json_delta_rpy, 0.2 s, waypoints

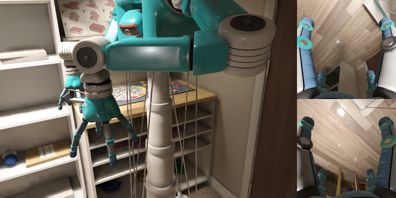R 353 -14 214, 0 0 -100, 0 100 0, 126, tips 0 -73 123, 72 0 123, 0 72 123, -72 0 123. L 342 423 262, 0 0 -100, 0 -100 0, 126, tips 0 73 123, 73 0 123, 0 -73 123, -73 0 123. Base. Camera 425 899 550, -36 -87 -35, -92 40 -4

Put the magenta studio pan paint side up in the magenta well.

{"right": {"position": {"x": 2.3, "y": 0.8, "z": -0.7}, "rotation": {"roll": 0.1, "pitch": 0.1, "yaw": 0.1}}, "left": {"position": {"x": 3.1, "y": 0.4, "z": -0.7}, "rotation": {"roll": 0.1, "pitch": 0.0, "yaw": 0.0}}, "base": {"forward": -15.4, "left": 0.8, "turn_left": -0.7}}
